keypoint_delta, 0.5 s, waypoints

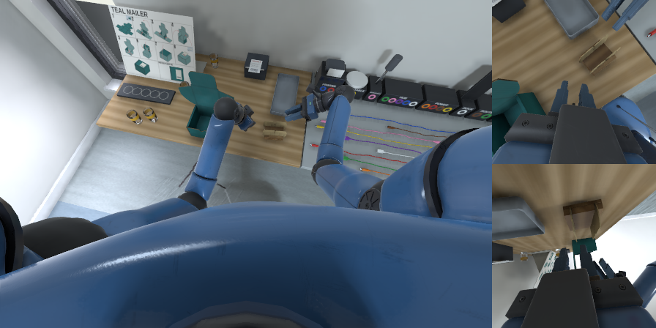R 190 677 505, -78 62 6, -8 0 -100, 24. L 15 644 453, 34 85 42, 57 17 -80, 24. Base. Camera 1562, 0 93 37, 100 0 0

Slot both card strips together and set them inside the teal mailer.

R505509499500500501499500501 L570515549478517410523526427 B500500500
